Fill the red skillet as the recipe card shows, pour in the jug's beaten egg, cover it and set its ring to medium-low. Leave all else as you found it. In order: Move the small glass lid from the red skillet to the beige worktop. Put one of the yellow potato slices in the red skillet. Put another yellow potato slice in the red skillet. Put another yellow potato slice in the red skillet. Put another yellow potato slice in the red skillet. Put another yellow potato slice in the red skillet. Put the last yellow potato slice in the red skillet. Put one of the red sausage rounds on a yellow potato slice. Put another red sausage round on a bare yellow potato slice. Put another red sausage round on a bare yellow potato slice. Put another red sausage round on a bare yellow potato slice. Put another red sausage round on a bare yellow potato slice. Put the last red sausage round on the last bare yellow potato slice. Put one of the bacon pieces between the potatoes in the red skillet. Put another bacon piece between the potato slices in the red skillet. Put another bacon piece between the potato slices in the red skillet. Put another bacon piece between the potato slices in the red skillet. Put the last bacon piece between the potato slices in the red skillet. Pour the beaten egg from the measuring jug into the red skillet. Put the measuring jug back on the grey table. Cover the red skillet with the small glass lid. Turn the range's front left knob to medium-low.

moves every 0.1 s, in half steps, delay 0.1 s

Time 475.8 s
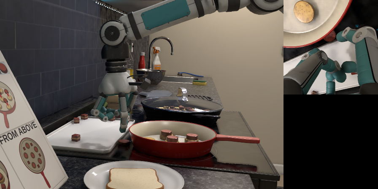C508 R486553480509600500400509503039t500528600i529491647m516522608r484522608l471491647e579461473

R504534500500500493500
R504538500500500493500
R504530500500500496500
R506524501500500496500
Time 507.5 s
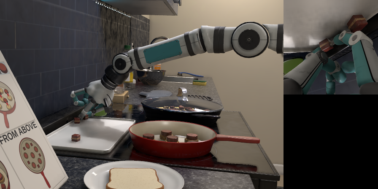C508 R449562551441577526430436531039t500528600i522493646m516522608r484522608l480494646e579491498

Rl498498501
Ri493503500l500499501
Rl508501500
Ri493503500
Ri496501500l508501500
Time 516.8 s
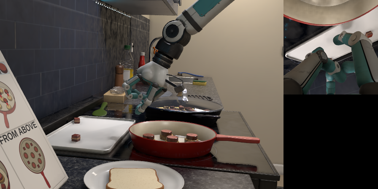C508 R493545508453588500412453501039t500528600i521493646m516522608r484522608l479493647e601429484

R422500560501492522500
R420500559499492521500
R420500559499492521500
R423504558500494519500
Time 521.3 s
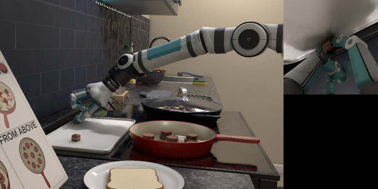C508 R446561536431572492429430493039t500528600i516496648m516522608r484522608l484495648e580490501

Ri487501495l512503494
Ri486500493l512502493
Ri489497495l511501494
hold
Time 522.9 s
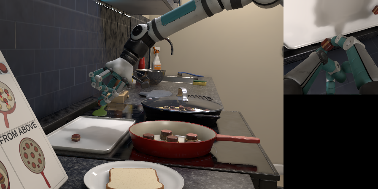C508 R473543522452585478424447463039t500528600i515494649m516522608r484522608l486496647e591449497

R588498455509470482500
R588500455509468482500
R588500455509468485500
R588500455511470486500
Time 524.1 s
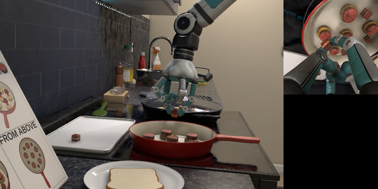C508 R527545495488598482449478417039t500528600i515493649m516522608r484522608l486496647e611421482

R511514497
hold
hold
R502498501
hold
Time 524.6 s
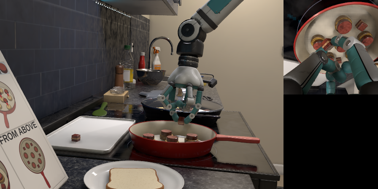C508 R530549493490598482452480415039t500528600i515493649m516522608r484522608l486496647e611421482

R501500503
R501500503
hold
R502498501
hold
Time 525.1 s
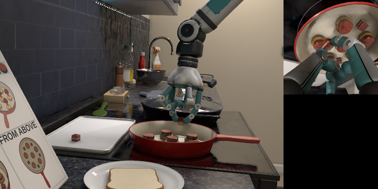C508 R530549493490598482452480415039t500528600i515493649m516522608r484522608l486496647e610421482

hold
R503518502
R503536502
R502540504
R501534503
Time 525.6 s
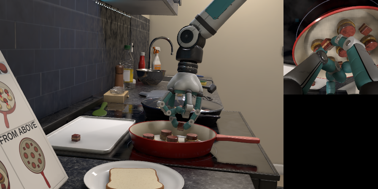C508 R530556493490598482452480415039t500528600i515493649m516522608r484522608l486496647e607424483

R502528501
R503520499
R504510500501500503500
hold
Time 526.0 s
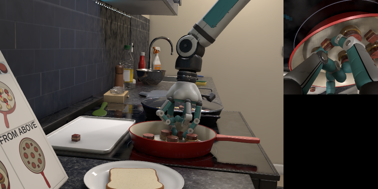C508 R530560493489598482452479415039t500528600i515494649m516522608r484522608l486496647e605426484

hold
hold
Ri504499500l493498500
Ri505498500
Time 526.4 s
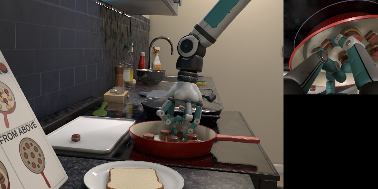C508 R530560493489598482452479415039t500528600i515494649m516522608r484522608l484496647e605426484

R502500501i507498501l493497500
Ri503499501l493497500
Ri499500500l498499500
Ri497501500l501501500
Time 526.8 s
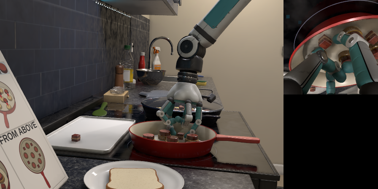C508 R530561494489598482452479415039t500528600i520492649m516522608r484522608l477493647e605426484

hold
Ri499501499
Ri501501498l501500500
Ri503500499l500499500
Ri503500499
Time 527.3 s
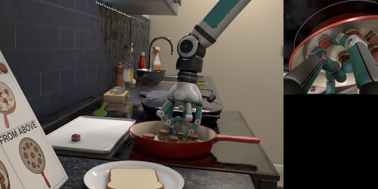C508 R530561494489598482452479415039t500528600i518493648m516522608r484522608l479494647e605426484

hold
R502494501
R502466501498500499500
R497436501499496497500
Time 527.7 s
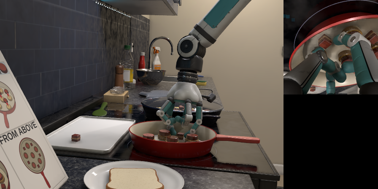C508 R530560493489598482452479415039t500528600i520493647m516522608r484522608l479494647e606425483

R474426496505478496500
R445436490508458495500
R422464486512446496500
R413490485514442497500
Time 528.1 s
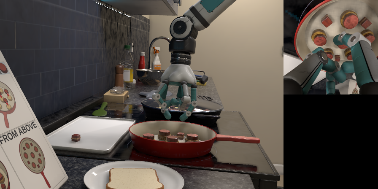C508 R524546492494599484467483407039t500528600i521493647m516522608r484522608l479493647e607424481

R414500483514440499500
R418500485513440501500
R422500486514442504500i501500499
R426502488515442507500
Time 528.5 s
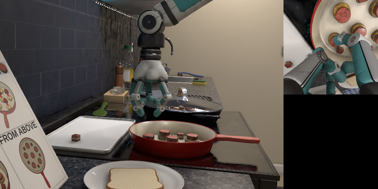C508 R504545489502600494512494401039t500528600i521493647m516522608r484522608l479493647e593436478

R426502488516442508500
R424502487517442510500
R423502488515444514500
R422504490514444515500
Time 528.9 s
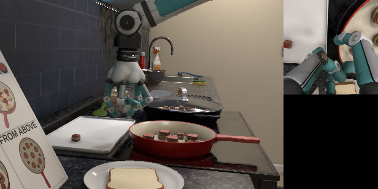C508 R484546486495600507558508419039t500528600i521493646m516522608r484522608l479493647e583451473

R424512491514446515500
R425522489511448516500
R432526492508456514500
R447526496506468513500
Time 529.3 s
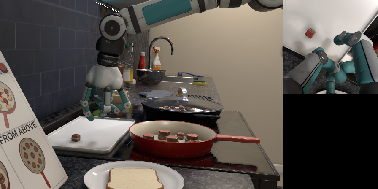C508 R467550483482598512584522450039t500528600i521493646m516522608r484522608l479493647e577466471

R471516499503482511500
hold
R502496504499500502500
hold
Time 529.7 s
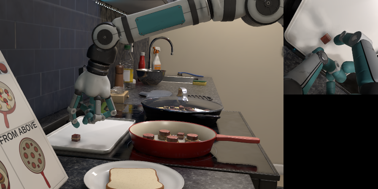C508 R461553483475596511588527461039t500528600i521493646m516522608r484522608l479493647e576469471

hold
hold
hold
R503496502
R505496503
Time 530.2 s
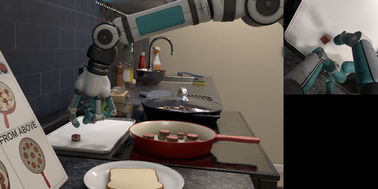C508 R461553483475596511588527461039t500528600i521493646m516522608r484522608l479493647e576470471

hold
hold
hold
R492512498
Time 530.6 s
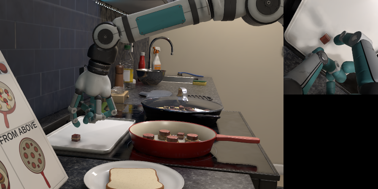C508 R461553483475596511588527461039t500528600i521493646m516522608r484522608l479493647e576469471

R483526497
R485534498
R493530500
R499526502501502503500
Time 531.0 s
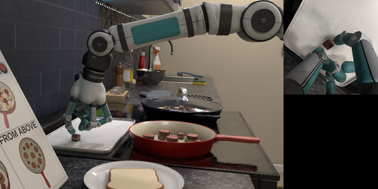C508 R457560482476596511588527461039t500528600i521493646m516522608r484522608l479493647e574482471

R503518502
R504508500
hold
hold
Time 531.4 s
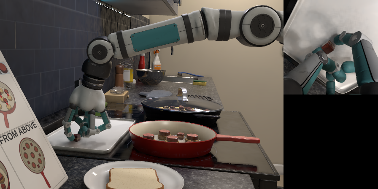C508 R457563482475596511587528460039t500528600i521493646m516522608r484522608l479493647e573483470

R503498502
hold
hold
Ri492502500l508502500
hold
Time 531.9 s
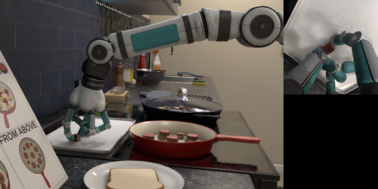C508 R457563482475596511587528460039t500528600i520494646m516522608r484522608l480494647e573483470

hold
Ri496501500l504501499
Ri494502499l506502497
Ri492503498l508502496
Ri490503497l510503495
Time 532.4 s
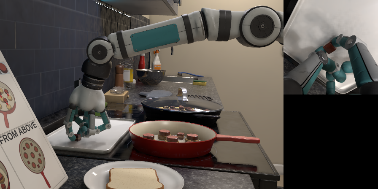C508 R457562483475596511587528460039t500528600i516495648m516522608r484522608l484495648e573483470

Ri489503495l511502493
Ri489502493l513501493
Ri491501495l514500492
hold
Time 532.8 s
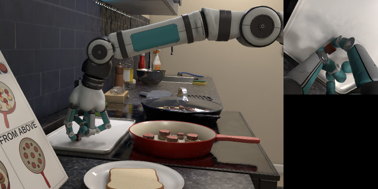C508 R457562483475596512587528460039t500528600i514497648m516522608r484522608l485496647e573483470

hold
R503464502
R508432502498502499500
R523414505498508496500
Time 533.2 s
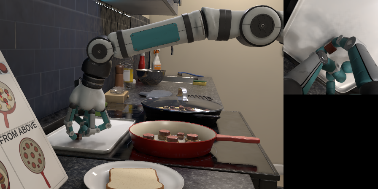C508 R457560482475596511587528460039t500528600i516497648m516522608r484522608l486496646e574482470

R543420510499512495500
R558446512498512496500
R571478515496512495500
R577494516497514493500
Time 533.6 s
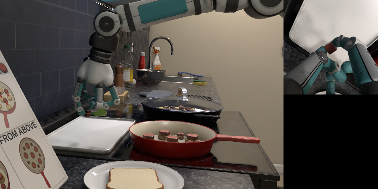C508 R467544484479597512584524452039t500528600i516497648m516522608r484522608l487495646e581456471

R587496518497516493500
R599498518495518492500
R602496520495518492500
R602498520495516492500
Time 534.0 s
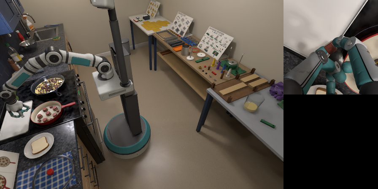C544 R250722443481598501598519493039t500528600i516497648m516522608r484522608l487495646e346616487

R572500570501514493500
R563506561499514494500
R545522547500510496500
R528532531500506496500
